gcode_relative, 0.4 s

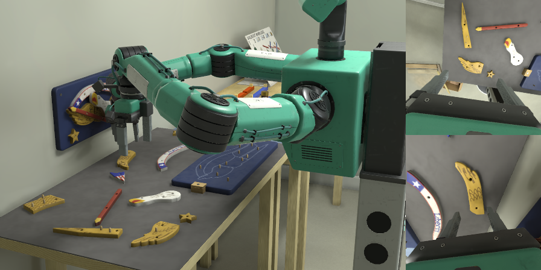R 756 -58 84, 5 -26 -97, 96 29 -3, 60. L 449 410 248, 0 0 -100, 0 -100 0, 110. Base. Camera -252 1619 715, 37 -88 -31, -92 -39 0

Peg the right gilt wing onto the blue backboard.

T1 G91 G1 X6.5 Y-0.9 Z-35.4 A0.0 B-0.6 C-2.0 S60.3
